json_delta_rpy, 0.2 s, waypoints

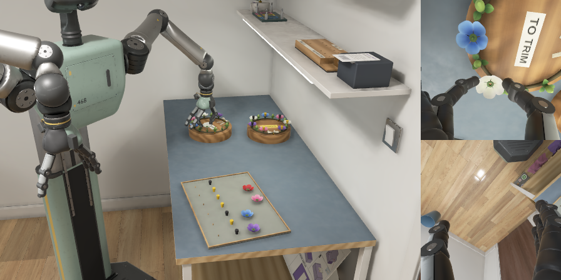R 420 -324 393, 0 0 -100, 0 100 0, 126, tips 0 -75 145, 23 74 147, 0 74 147, -23 74 147. L 88 668 96, -1 -1 -100, 35 94 -1, 34, tips 0 27 145, 23 -99 131, 0 -26 147, -23 -100 132. Base. Camera 1249 -820 944, -54 71 -45, 80 60 -1

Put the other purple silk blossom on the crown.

{"right": {"position": {"x": 0.3, "y": 0.2, "z": 0.0}, "rotation": {"roll": 0.0, "pitch": -0.1, "yaw": 0.0}}, "left": {"position": {"x": 1.3, "y": -0.5, "z": -0.1}, "grip": 0.25, "thumb": {"thumb_x": 0.0, "thumb_y": -1.1, "thumb_z": -0.2}, "middle": {"middle_x": 0.0, "middle_y": 2.4, "middle_z": -0.6}, "ring": {"ring_x": 0.0, "ring_y": 0.6, "ring_z": -0.3}}}
